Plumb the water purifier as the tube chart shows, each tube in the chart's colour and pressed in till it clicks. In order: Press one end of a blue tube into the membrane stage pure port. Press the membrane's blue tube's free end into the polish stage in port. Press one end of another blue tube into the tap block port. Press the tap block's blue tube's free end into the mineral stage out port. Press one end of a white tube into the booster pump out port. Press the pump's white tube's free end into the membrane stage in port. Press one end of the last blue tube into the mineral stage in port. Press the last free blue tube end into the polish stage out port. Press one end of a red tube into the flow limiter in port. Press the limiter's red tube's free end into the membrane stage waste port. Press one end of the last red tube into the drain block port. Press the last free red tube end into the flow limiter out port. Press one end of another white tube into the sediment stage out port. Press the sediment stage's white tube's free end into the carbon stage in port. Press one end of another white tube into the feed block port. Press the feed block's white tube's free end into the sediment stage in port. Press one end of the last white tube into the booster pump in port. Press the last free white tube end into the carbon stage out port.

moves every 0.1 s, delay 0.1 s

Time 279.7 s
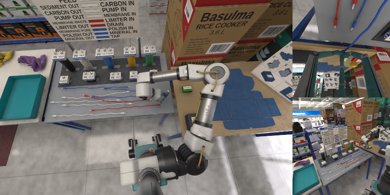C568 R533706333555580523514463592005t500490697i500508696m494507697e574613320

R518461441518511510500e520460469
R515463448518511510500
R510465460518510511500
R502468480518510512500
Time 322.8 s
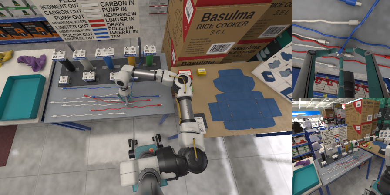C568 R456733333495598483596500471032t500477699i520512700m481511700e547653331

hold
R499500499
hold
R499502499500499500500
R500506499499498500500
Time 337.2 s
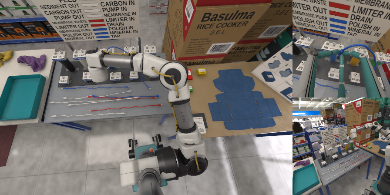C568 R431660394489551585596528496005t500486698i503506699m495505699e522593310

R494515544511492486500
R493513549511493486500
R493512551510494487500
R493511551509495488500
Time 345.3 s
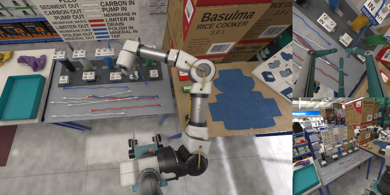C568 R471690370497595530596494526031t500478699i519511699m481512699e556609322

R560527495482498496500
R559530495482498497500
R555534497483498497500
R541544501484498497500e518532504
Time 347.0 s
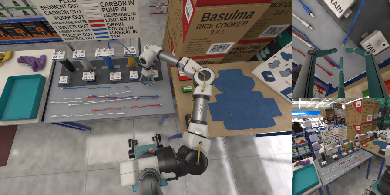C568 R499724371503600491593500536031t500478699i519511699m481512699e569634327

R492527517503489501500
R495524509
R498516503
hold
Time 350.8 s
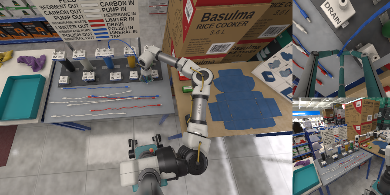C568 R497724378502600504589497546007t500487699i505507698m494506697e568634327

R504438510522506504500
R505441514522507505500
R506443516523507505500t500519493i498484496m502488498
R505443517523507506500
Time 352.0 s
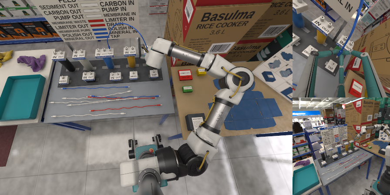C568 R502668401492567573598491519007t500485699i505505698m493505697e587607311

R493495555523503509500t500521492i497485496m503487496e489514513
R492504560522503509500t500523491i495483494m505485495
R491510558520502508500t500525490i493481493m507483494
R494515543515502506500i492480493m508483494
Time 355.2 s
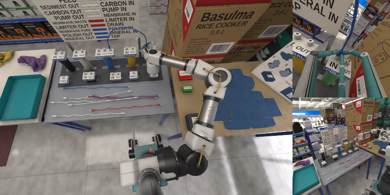C568 R499679431489534593599502511005t500487698i506505697m498505696e580623322

R500514499t500539482i460476474m533477477
hold
hold
hold
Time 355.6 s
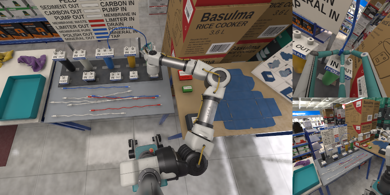C568 R499681431488533594599503511005t500487698i506506697m499506695e580624323

R501505499
R501501499
R502497499
R502494499
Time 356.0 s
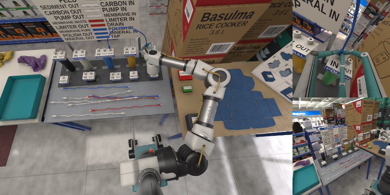C568 R499680431488534593599503511005t500487698i506506697m499506696e580624322

hold
hold
hold
R500498498
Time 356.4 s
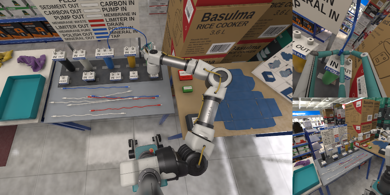C568 R499680430488535593599502512005t500487698i505506697m498506696e581623321

Ri462475474
hold
R500498498500500500500
Rt500533486i467478479m528479481
Rt500514495i485490493m513491494
Rt500499500i501500500m499500500
Rt500499500i502500500m498501500
Rt500499500i502501500m498501500
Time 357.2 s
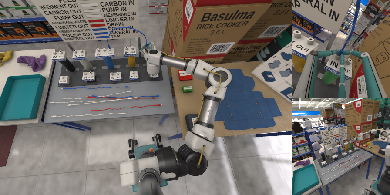C568 R499680430488535593599502511008t500485698i506507698m497506696e581623321

R499498499t500499500i502501500m498501500
Rt500497500i504502500m496502500
Rt500493500i510504501m489504502
Rt500493500i510503501m488503502
Rt500496501m491502502
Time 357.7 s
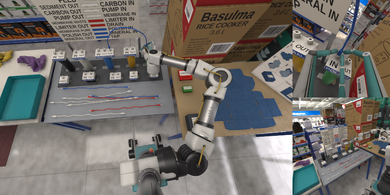C568 R499680430489535593599502511019t500480698i512509698m491509697e581623321

R499499498t500501501m492501502
R501495488i501500501m492501503
R504489475t500501500m491501502
R506485460498499496500m491501502
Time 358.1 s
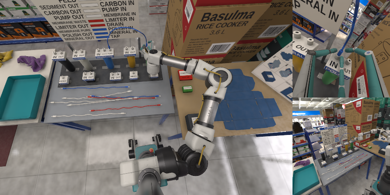C568 R499679429489535593599502511029t500478699i519511699m485511699e581623321

R507482451496497492500e520478483
R506484449492495487500m501500500
R505488452490494484500m503500499
R504491455488492482500m504500499
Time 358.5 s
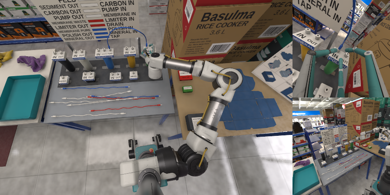C568 R501674415488539591599496514034t500478699i519511700m477511701e587616315

R504492458487491482500
R504493458487490482500
R504493459486490482500e507479485
R504494459486489483500e509482485
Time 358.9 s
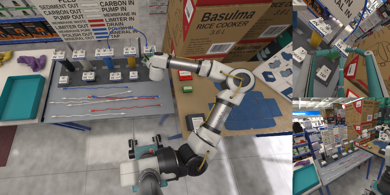C568 R503673400490554584594479525032t500478699i519511700m480512700e591608310

R505494460486488483500e509485486
R506499462487487484500e510491488
R508503465487487485500
R509509468486487485500
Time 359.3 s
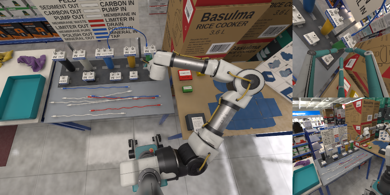C568 R505673387491568573584466542032t500478699i519511700m481512700e593603306

R511514471486486486500
R512520475486485486500
R515524477486485487500
R515527479486484488500
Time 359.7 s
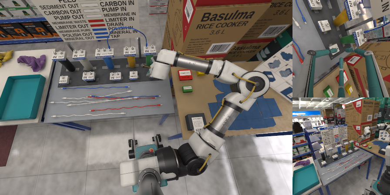C568 R508678376492579561570461560032t500478699i519511700m481512700e596603304

R515529479486484488500
R516529479486484489500e509514501
R516529479486483490500e509515501
R516529480486483491500e511515500
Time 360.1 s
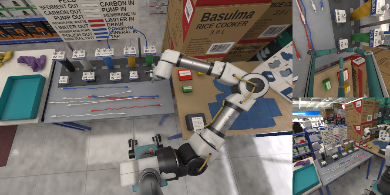C568 R514688369494589546552464577032t500478699i519511700m481512700e599607304

R516530480486482491500
R516530480486482492500
R515530480486482492500
R516529480486482493500
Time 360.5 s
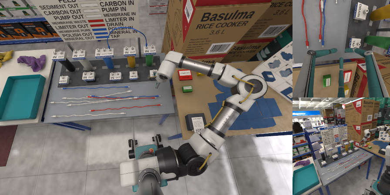C568 R519699361496595530532473591032t500478699i519511700m481512700e602612304

R516530480486482494500
R515533481486482495500
R513538483486482496500e501520507
R508540488487484497500
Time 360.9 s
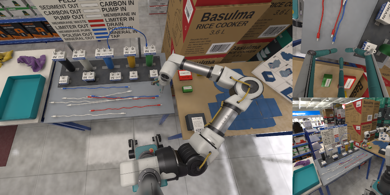C568 R525710354498599514510486599032t500478699i519511700m481512700e604618305

R504539494490487498500
R501528497494492499500
R500516499
hold
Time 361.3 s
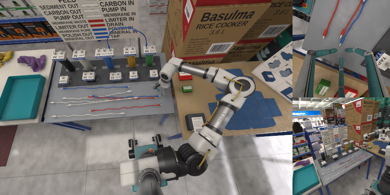C568 R527723350500600501494499600032t500478699i519511700m481512700e602624309

hold
hold
R486511496500502500500
R474523493500504500500
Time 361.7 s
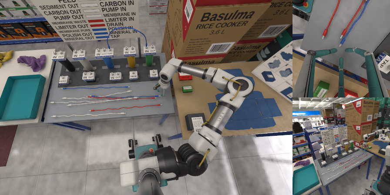C568 R527724350500600500493500600032t500478699i519511700m481512700e602625309

R472533493500505500500
R479533495
R490523496500502500500e489509509
hold
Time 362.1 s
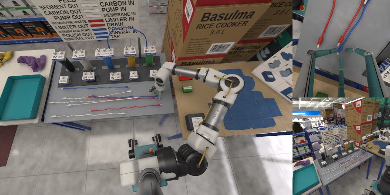C568 R520733349500600500498500600032t500478699i519511700m481512700e596628314

hold
R499500499
hold
Ri501500500
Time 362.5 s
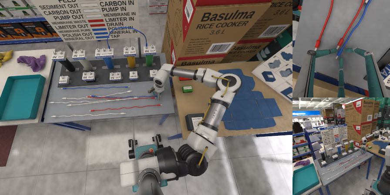C568 R519736348500600500498500600031t500478699i519511700m481512700e594628315

Ri501501500
Rt500504500i496498500m504497500
Rm504498500
Rt500504500m504498500
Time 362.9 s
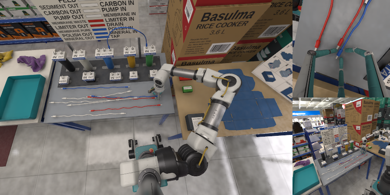C568 R519736348500600500498500600030t500478699i519511699m481511699e594628315

Rt500504500i496498500m504498500
Rt500504500i496498500m504498500
Rt500504500i496498500m504498500
Rt500499500i496497500m504498500
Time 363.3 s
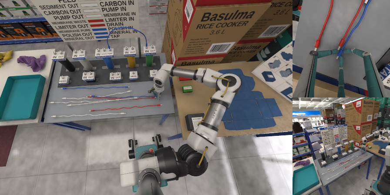C568 R519736348500600500498500600019t500484699i513508699m485508699e594628315

Rt500502499i497498499m503498499
Rt500510496i488493495m512493495
Rt500519493i481488491m518489492
R499500498500500496500t500520493i479487490m521487490
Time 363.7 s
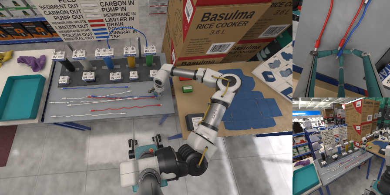C568 R519736348500600500498500600013t500485699i510507699m490507698e594628315

R497500499500500489500
R494500499500500482500i484487492
R493501499501500477500
R492501499501500476500e441500523
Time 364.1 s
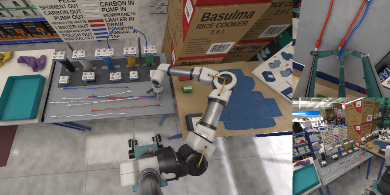C568 R519736348509600500498501600006t500486698i504506697m495506697e587626319

R493502499501500475500e442508521
R493502499501500475500e441510518
R494503499501500475500e438509515
R494503499501500475500e435510512
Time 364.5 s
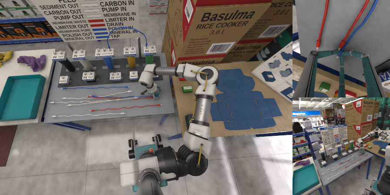C568 R519736348536593500498501600006t500486698i503506697m495506697e568627326

R494504499501500475500e437511508
R495504499501500479500
hold
hold
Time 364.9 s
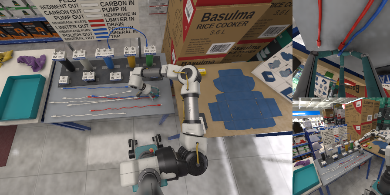C568 R519737348560580500499501600006t500486698i503506696m495506697e548630329

R500501499501500498500i487486493
hold
hold
R500492498505502500500
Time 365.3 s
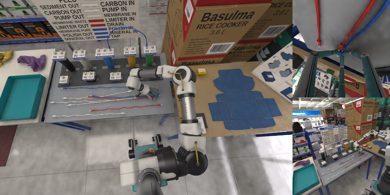C568 R519737349564577501499500600006t500486698i503506696m495506697e545631330

R500483498510505501500t500528488i475479485m527481484
R500473498516508503500t500536483i466474476m536476476
R499468499520510504500t500537482i465474475m537475475
R498469502521511504500i464473475m537475475
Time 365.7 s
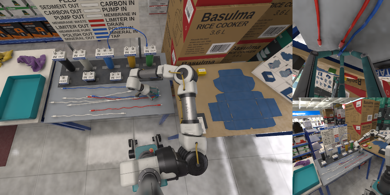C568 R520733348564577505503491600005t500487698i503506696m496506696e546626328

R497473505521511504500
R497478509521512505500
R496482512522512506500
R495485513522511506500
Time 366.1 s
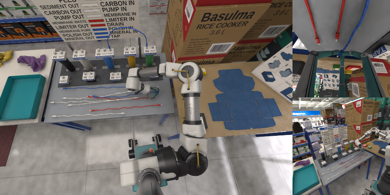C568 R519724351561578516516468593005t500488697i503507696m496506696e548618326

R495486514521511507500
R494487514521511507500e500486495
R495487515521511508500
R495486515521511508500
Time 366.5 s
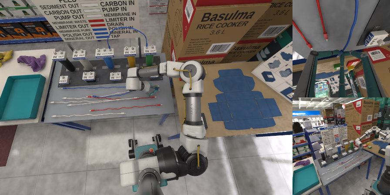C568 R517719357558577527531448580005t500488697i503507696m496506696e549614325

R495487515521510509500
R495487515521510509500
R495487515521510510500t500535484i465471474
R494487515520510510500i463474475
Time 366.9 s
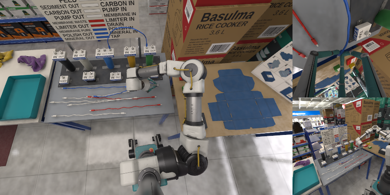C568 R515716363554574539545435561005t500488697i503507696m496507696e548610324

R494488515520510511500
R495488515520510511500
R495487515520510512500
R495487515520509512500
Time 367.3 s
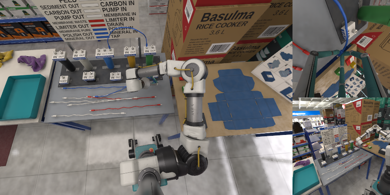C568 R514712369551570549560430539005t500488697i502507696m496507696e548608323

R495487515520509513500
R494488515520509513500
R494488515519509514500
R494488515519508514500e499499499
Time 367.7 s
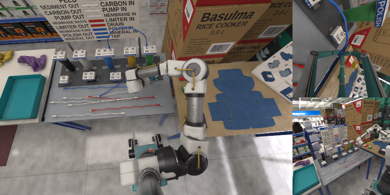C568 R512707376547565560573433516005t500488697i502507696m496507696e549607322

R495488515519508514500e501498499
R496489515519507514500e502500500
R497491516519507515500e503502501
R499494517519507516500
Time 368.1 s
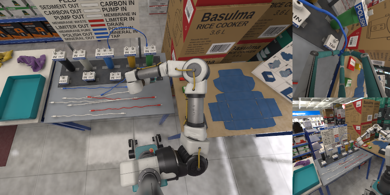C568 R510703381543558569583444495005t500488697i503507696m496507696e549605321

R501498518518507516500
R503501519518506516500
R505504519518506516500
R507507520518505517500
